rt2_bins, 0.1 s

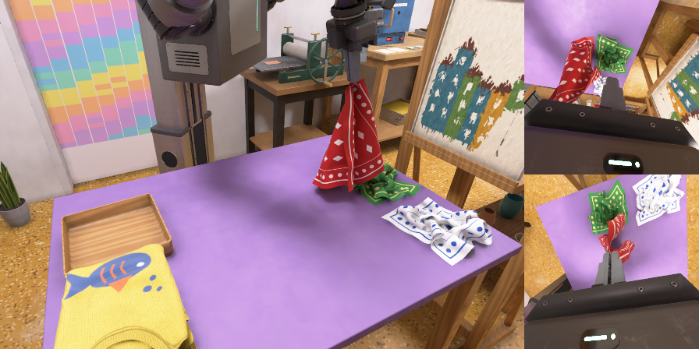R 451 -134 1138, 18 19 -97, 70 -71 -1, 2. L 449 61 1138, 17 -18 -97, 71 71 -1, 0. Base. Camera 520 -915 1335, -30 80 -52, 94 35 0

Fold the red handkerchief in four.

0 128 128 128 128 128 128 242 128 128 128 128 128 129 255 128 128 128
